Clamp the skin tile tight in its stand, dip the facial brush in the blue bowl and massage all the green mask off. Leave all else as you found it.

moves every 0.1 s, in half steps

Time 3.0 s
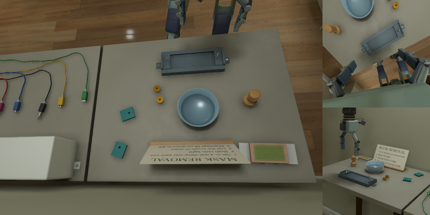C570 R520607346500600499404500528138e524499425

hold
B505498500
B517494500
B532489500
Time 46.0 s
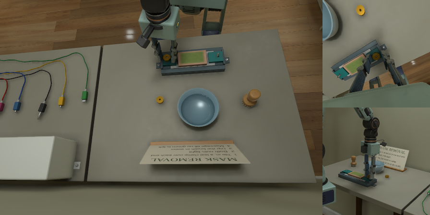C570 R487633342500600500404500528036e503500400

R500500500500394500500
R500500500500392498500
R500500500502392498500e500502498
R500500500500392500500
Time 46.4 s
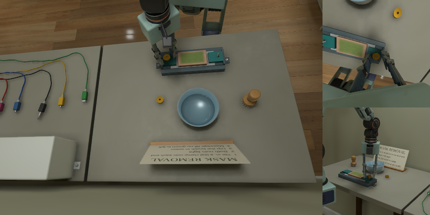C570 R487633342500600500419500442036e502500400

R502500498500392500500
R498500500500392500500
R498500500500392500500
R500500500500392498500
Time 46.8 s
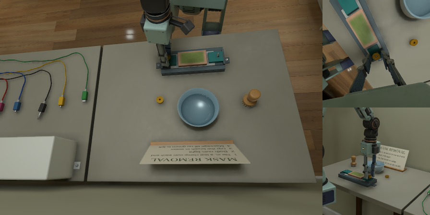C570 R487633342500600500487500401036e501500401

R500500500500392498500
R500500500500392500500
R500500500500396500500
R500500500500412500500
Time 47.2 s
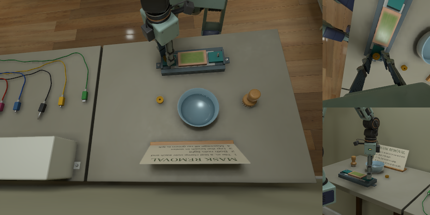C570 R487633342500600500555500416036e500500401

R500500500500440498480
R500500500500490500500
R500502500500538500500
R500502500500576500500
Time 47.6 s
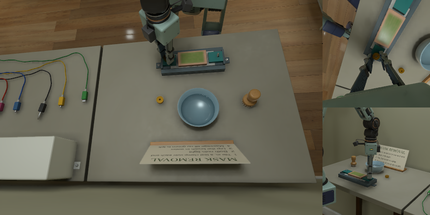C570 R487633342500600500564500424025e499500401

R500502500500598500500
R500502500500608502500
R500502500500610502500
R500502500500608500500
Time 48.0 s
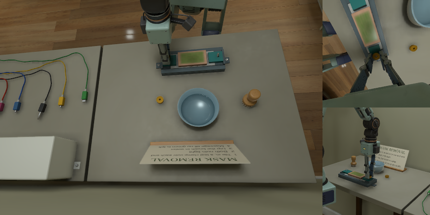C570 R487633342500600500483500402024e501500401

R500502500500608500500
R500502500500610502500
R500502500500610502500
R500502498500608500500
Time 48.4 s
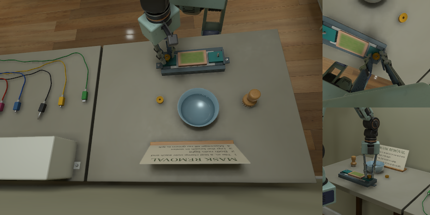C570 R487633342500600500416500445024e502500400

R500502498500608500500
R500502498500610502500
R500502498500610502500
R500502498500606502500
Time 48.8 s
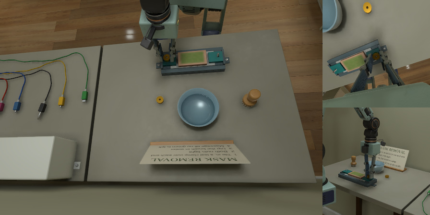C570 R487633342500600500403500524024e503500400

R498502498500608502500
R498502500500608502500
R498502500500608502500
R498502500500608502500
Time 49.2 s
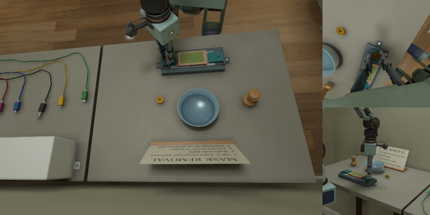C570 R487633342500600500451501587024e505500400

R498502500500608502500
R498500500502608502500
R498500500502610502500
R498500500500608502500
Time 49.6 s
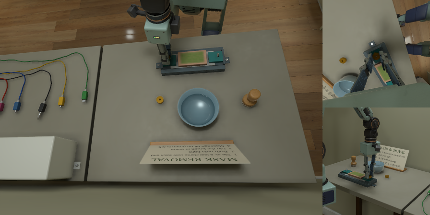C570 R487633342500600500521500598024e506500399

R498500500500606502500
R498500502500608502500
R498500502500606502500
R498500502500586502500
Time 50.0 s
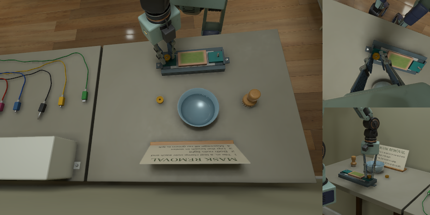C570 R487633342500600500589500546024e508500399

R498500502500566502500
R498500502500536500500
hold
R498500502502502502500
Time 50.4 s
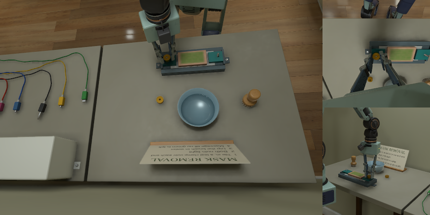C570 R487633342500600499597500525024e508500399

hold
hold
R498500502500474500512
R498500502500444500500
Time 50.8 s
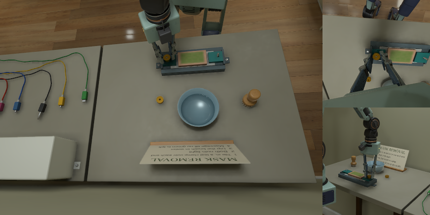C570 R487633342500600500593500537031e508500399

R500500500500418500500
R502500500500402500500
R500500500500394500500
R500500500500392500500
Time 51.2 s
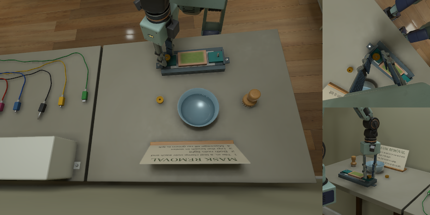C570 R487633342500600500544500590036e507500399

R500500500500392500500
R500500500500390498500
R500500500502392498500
R500500498500392500500
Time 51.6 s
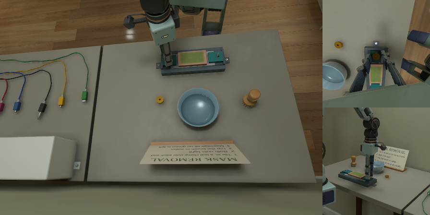C570 R487633342500600500474500596036e505500399

R500500500500392500500
R500500500500390500500
R500500500500392498500
R500500500500392498500
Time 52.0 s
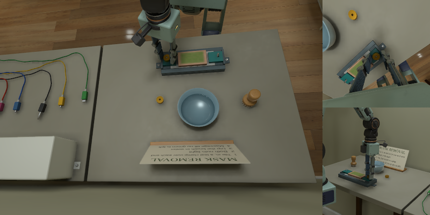C570 R487633342500600500407500537036e504500400

R500500500500394500500
R500500500500394500500
R500500500500392500500
R500500500500392500500
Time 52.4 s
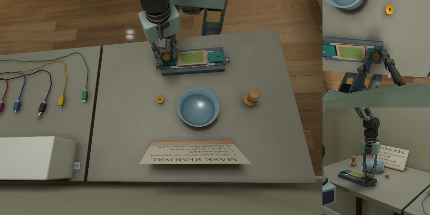C570 R487633342500600500409500458036e502500400

R500500500500394500500
R500500500500392498500
R500500500500392498500
R500500500500392500500
